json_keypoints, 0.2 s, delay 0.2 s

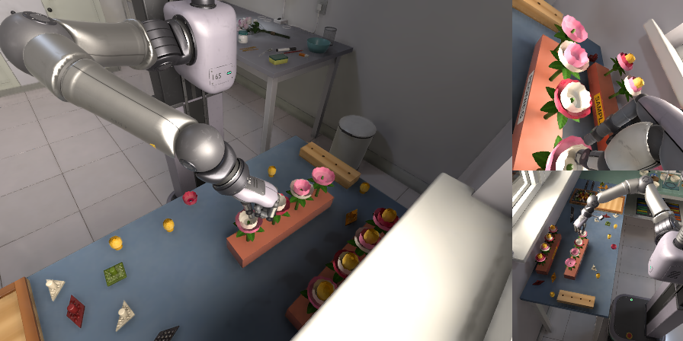R 520 -204 136, 0 0 -100, 66 75 0, 3, tips 12 27 105, 13 47 107, 6 37 60, -8 34 53. Base. Camera 723 -423 549, -51 50 -70, 66 75 6
{"arm": {"points": [520.3, -203.6, 256.2, 512.8, -212.1, 136.2, 527.6, -195.1, 136.2], "thumb": [12.0, 26.8, 104.7], "index": [13.3, 47.2, 106.5], "middle": [5.7, 36.8, 59.6], "ring": [-8.3, 33.9, 52.8]}, "base": [0.0, 0.0, 0.000]}

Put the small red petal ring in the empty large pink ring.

{"arm": {"points": [477.2, -209.5, 273.8, 468.4, -220.4, 153.8, 485.7, -198.4, 153.9], "thumb": [12.1, 24.8, 104.7], "index": [12.3, 54.2, 105.5], "middle": [4.7, 36.8, 62.1], "ring": [-8.3, 33.9, 54.7]}}
